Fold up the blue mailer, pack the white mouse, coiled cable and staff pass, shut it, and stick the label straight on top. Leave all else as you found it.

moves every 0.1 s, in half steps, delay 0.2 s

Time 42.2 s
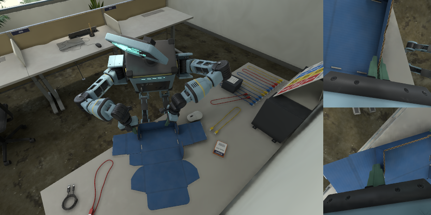C548 R450712388525597504596474512000e373677422 L497718407465594493485502599003e580643448

R539500546
R524500538 L499500499
R510502518
hold
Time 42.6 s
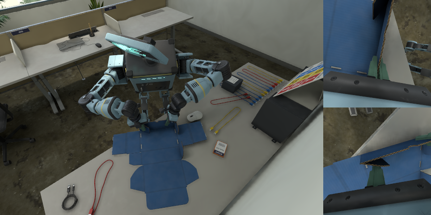C548 R464712394525597503596475512000e380677419 L497718408465594494487502599003e580643448

R500500500
hold
R490496484
R469488455500498500500
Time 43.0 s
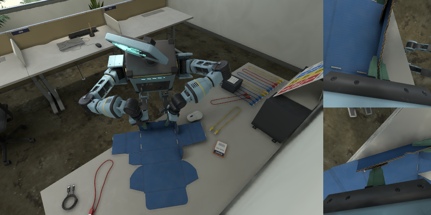C548 R465712397526597503596474512000e380678419 L497718408465593494487502599003e580643447

R447478443500496500500
R430470454
R430468451501500493500
R440466425503500486500
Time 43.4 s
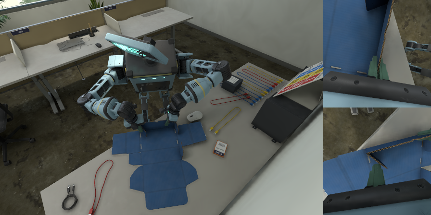C548 R457709388526597504596474514000e378677420 L497718407465593494487502599003e580643447

R448476399501500487500 L500498500499500504500
R453486387 L503494500499500507500
R458498389499500504500 L506492500499500510500
R467508401497500511500 L506490500499500513500
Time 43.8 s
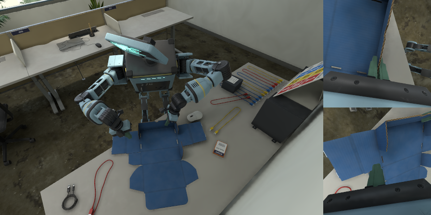C548 R444703371533594505593466513000e374675421 L497717408464593493487502599003e580643448

R474518414497500514500 L504492501499500513500
R485542436496500513500 L504490501499500513500
R496568462497500508500 L504490501499500513500
R506582483 L503492500
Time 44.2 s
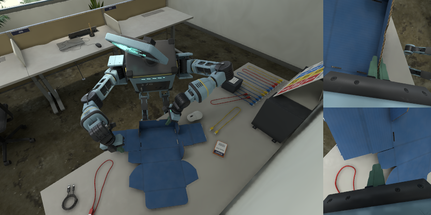C548 R436705351527596504595473514000e388671416 L498716408456590492487502599003e585646450

R513580493500500497500
R525558500503500475500
R538530504506502452500
R530502504506502460500
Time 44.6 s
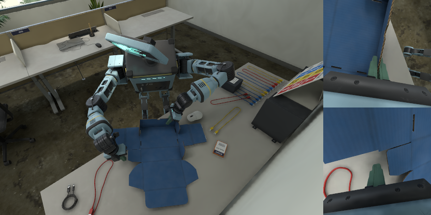C548 R438721347528596504595472514000e393677415 L498714408453588492487502599003e588647452

R517488503
R510472501
R510460501
R517450503
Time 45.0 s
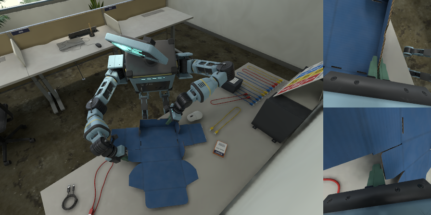C548 R443722348548588507587452512000e390683416 L498714408453588492486502599003e588647452

R527448504
R540454506500500497500 L497502500501500499500
R547466507500500494500 L496504499500500497500
R547484507501500493500 L496506499500502494500
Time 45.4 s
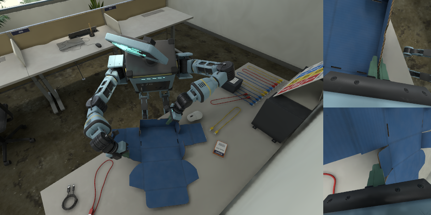C548 R448711349548587507587452512000e392678415 L498714408453588492486502599003e588647452

R544498507501498493500 L496506499500502492500
R544514507501500490500 L494508500501502490500
R544524507501500487500 L494508500501500490500
R544536507501500487500 L494510500501500490500
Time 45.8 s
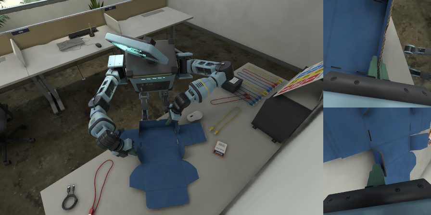C548 R456708350552585507585448512000e397677415 L498715408456590492486502599003e586646450

R541544507501500490500 L496510499501502490500
R534542506501500493500 L497508500500502494500
R528534503
R520528503 L500502500
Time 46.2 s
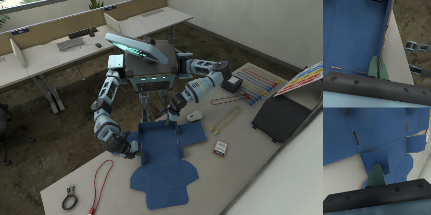C548 R466717352559580508580440511000e399683415 L497718408465593494486502599003e581644448

R514526503
R507516501
R500504500
R483476497
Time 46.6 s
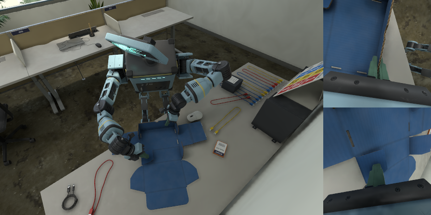C548 R470722352560580508579440511000e401687415 L497718408465593493486502599003e580643447

R463450494
R446444491
R439456490499500504514
R452468488497500523500
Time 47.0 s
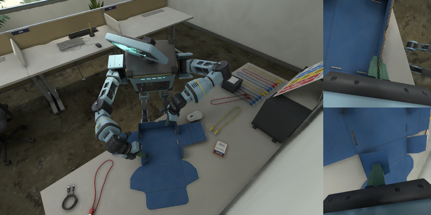C548 R466717352560580508579440511000e399685415 L497718408465593493486502599003e580643447

R473472487494500545529 L497504500501500501500
R494474489491500562500 L500502500
R500478489490500566505
R504498493493500549500
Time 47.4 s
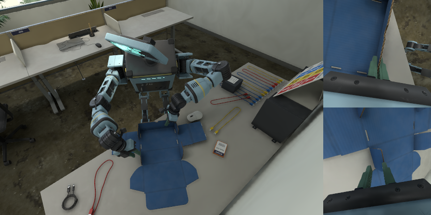C548 R456709349541591506590459513029e399676414 L497718408465593493486502599003e580643447

R509522497496500524497
R507544499499500510500
R506548500500500503467
R504532501
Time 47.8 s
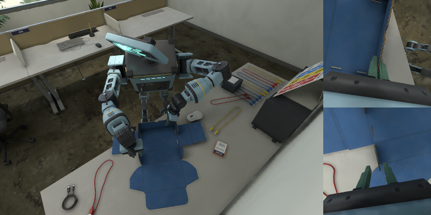C548 R458710348513599502598487514030e414668414 L497718408465593494487502599003e580644447

hold
R499502499
R497502497499500501500
R499498501487500504500
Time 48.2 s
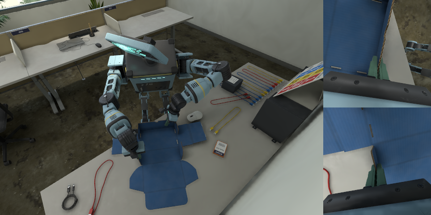C548 R459715348513599502598487514002e414671414 L497718408465593494487502599003e580644447

R499492507474500508500
R497490511465500510500e422492501
R497490514459500510500
R496490516458500508500
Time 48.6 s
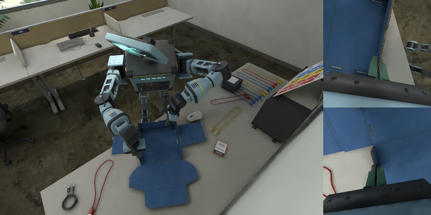C548 R459714350509599490599492514002e408671414 L497718407465593494487502599003e580644447

R496490518452500503500
R493490521448500498500
R491494523451498495500
R493498518462498496500
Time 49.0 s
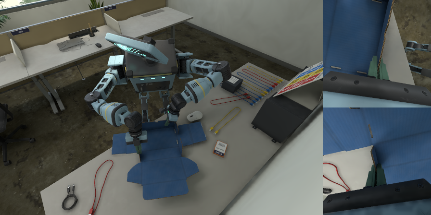C548 R459710354506591459599499513002e393669415 L497718408465593494487502599003e580644447

R496500510476498498500
R496504501
hold
hold
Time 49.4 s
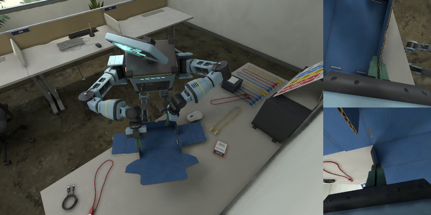C548 R459709358509579440599499514002e382670418 L497718408465593494487502599003e580644447

L500504500500500500521
hold
L500502500
hold
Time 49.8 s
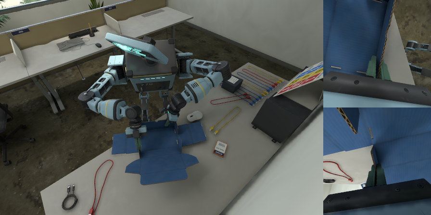C548 R459709358509579440599499514002e382671418 L497718408465593494487502599015e580644447

L504486499500498500504
L518452502e515476524
L530422502500504500503e529482533
L533418493500514500500
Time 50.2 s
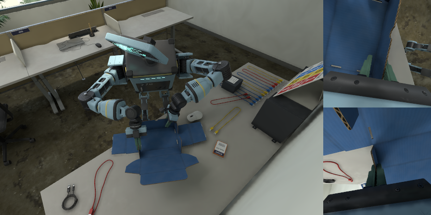C548 R459709358509579440599499514002e382671418 L498716408465593493486502599028e581643448

L531436478497528497500
L530464451493552496500
L527486431492572494500
L526496421490582493500
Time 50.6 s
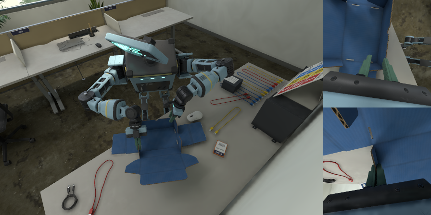C548 R459709358509579440599499513002e382671418 L504701405465594497502504600031e585641453

L526494421490584493503e444522452
L527494422490584493500
L527496422489582494500
L527496425489578494500
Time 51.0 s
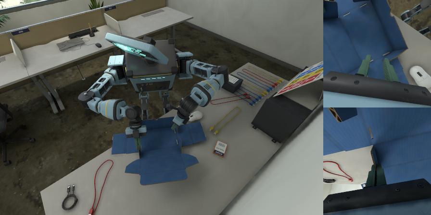C548 R458709357509579440599499513002e382670418 L509699390470595508551509585034e577648443

L527496428490574493500
L523498435490566493500
L519500442492558494503
L516506453492548494500
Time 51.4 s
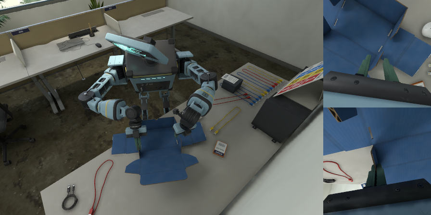C548 R458709358509579440599499513002e382671418 L516698373482597517592511536034e561652434

L507526473493532496496
L501544490497516497493
L500554500
L496550504499500499470
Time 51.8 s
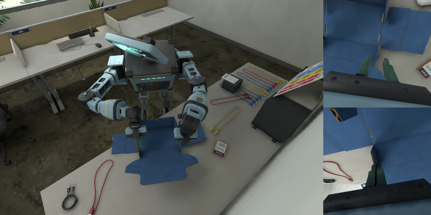C548 R458709358509579440599499514002e382671418 L518701365489598517599510507030e545656429

L497530503
hold
hold
hold
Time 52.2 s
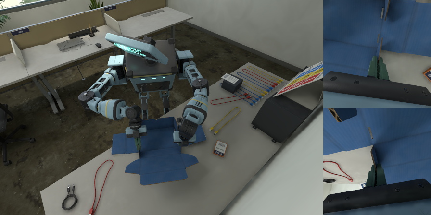C548 R458709358509579440599499514002e382671418 L517709366490598517599509506002e549660429

hold
R499504499497498503524
hold
hold
R500500500
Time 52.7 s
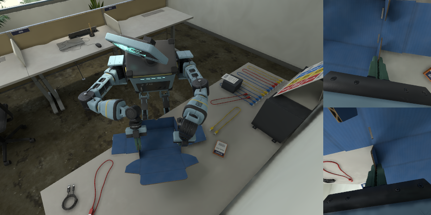C548 R458709358509579440599499514010e382671418 L518709366489598517599510506002e549660429

R499490507500500500500 L499500501496500499500
R494464528501502499500 L496502504489496494500
R491444545504510496513 L494502508480492489500e547470516
R490456544514532489500 L494504514470490484500
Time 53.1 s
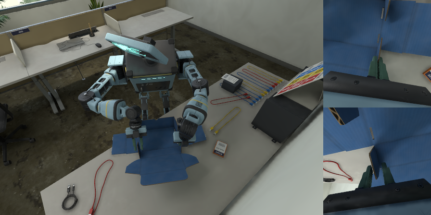C548 R458709358509579439599500514026e382670418 L517709366490598517599509506002e549660429

R490482532527552482521 L493504518465490484500
R491494525533564476500 L494506520460492488500
R491498525534568475500 L496508524455498491500
R490498527537572475512 L496510527451500493500
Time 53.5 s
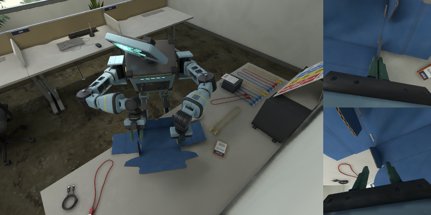C548 R456700367503584446599491493051e382666419 L516708369499600497599501512002e560652434

R493498530538576473500 L496514530451500493500
R493498530540578472513 L496516530453500493500
R493496530538578471500e496492501 L494516528456502493500
R496496530538578471512e482486507 L496516524463502494500
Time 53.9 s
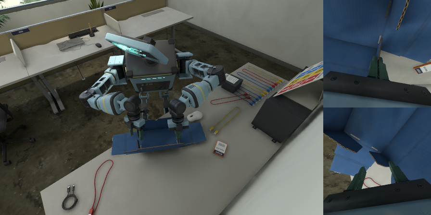C548 R454700372499594467583482447063e386667417 L515709374505594467599500514002e573646442

R497494528537580472500 L497514520470500496500
R498494521531566478500 L499510513480500497500
R500496511518534487500 L497506506490500499500
hold
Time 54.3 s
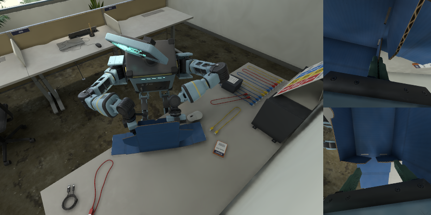C548 R453699379512599497528493404088e383667418 L514712380509576436599500514002e576644444

hold
hold
R499516499
R499532496
